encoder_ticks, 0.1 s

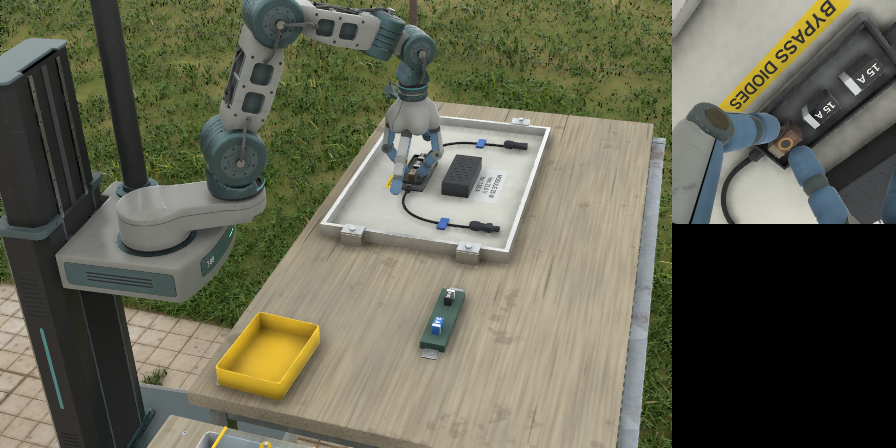R joints -26 -7 14 103 0 63 38, 518 274 38, 0 0 -100, 100 -9 0, 18, tips 0 -18 158, 124 0 138, 0 19 158, -124 0 139. Torso joints 526. Base. Camera 809 -1336 898, -23 82 -52, 97 25 -4
1748,1973,2205,3226,2050,2762,2479,18,0,-18,158,124,0,138,0,19,158,-124,0,139,526,0,0,2048

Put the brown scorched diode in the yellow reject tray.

1748,1972,2207,3230,2051,2754,2479,7,0,-12,158,124,0,138,0,14,157,-124,0,138,526,0,0,2048
